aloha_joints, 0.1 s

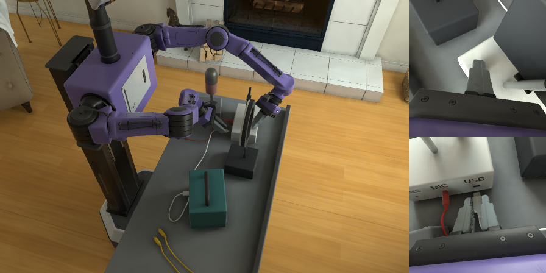R joints 88 -16 60 92 14 95 93, 415 152 39, 70 5 -71, 8 -100 0, 17. L joints 99 14 22 48 38 -101 76, 554 172 78, -43 -53 -73, -77 63 0, 0. Torso joints 743. Base. Camera 648 -830 1140, -20 63 -75, 96 28 -2
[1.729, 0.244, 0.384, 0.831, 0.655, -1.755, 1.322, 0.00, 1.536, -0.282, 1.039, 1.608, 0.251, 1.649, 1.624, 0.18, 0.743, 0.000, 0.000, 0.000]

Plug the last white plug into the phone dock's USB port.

[1.702, 0.235, 0.384, 0.803, 0.654, -1.755, 1.319, 0.00, 1.531, -0.274, 1.045, 1.583, 0.260, 1.626, 1.607, 0.00, 0.743, 0.000, 0.000, 0.000]
